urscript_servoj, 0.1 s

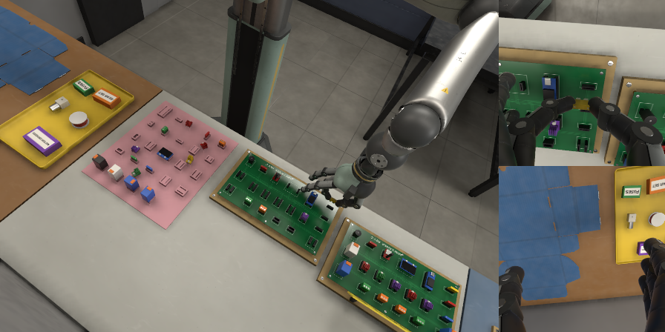R joints -34 137 23 90 -69 37 30, 536 -447 334, 0 0 -100, 0 100 0, 126, tips 0 -75 145, 23 74 147, 0 74 147, -23 74 147. L joints 86 95 -106 103 -69 -1 10, 340 551 72, 1 -7 -100, -4 100 -7, 13, tips 0 16 144, 23 -77 145, 0 -15 146, -23 -79 145. Torso joints 778. Base. Camera 795 484 728, -51 -21 -84, -56 82 13
servoj([-0.5898, 2.3886, 0.4008, 1.5650, -1.1997, 0.6542, 0.5295]) # right
rq_move(0) # right
set_thumb([0.000, -0.075, 0.145]) # right
set_index([0.023, 0.074, 0.147]) # right
set_middle([0.000, 0.074, 0.147]) # right
set_ring([-0.023, 0.074, 0.147]) # right
servoj([1.4986, 1.6518, -1.8502, 1.8058, -1.2097, -0.0112, 0.1793]) # left
rq_move(230) # left
set_thumb([0.000, 0.016, 0.144]) # left
set_index([0.023, -0.077, 0.145]) # left
set_middle([0.000, -0.015, 0.146]) # left
set_ring([-0.023, -0.079, 0.145]) # left
set_torso([0.778])
set_base([0.000, 0.000, 0.0000])

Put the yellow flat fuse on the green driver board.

servoj([1.4712, 1.6408, -1.8717, 1.7771, -1.1596, -0.0149, 0.1605]) # left
rq_move(255) # left
set_thumb([0.000, -0.004, 0.135]) # left
set_middle([0.000, 0.015, 0.130]) # left
set_ring([-0.023, -0.080, 0.145]) # left
set_base([0.000, 0.000, -0.0004])
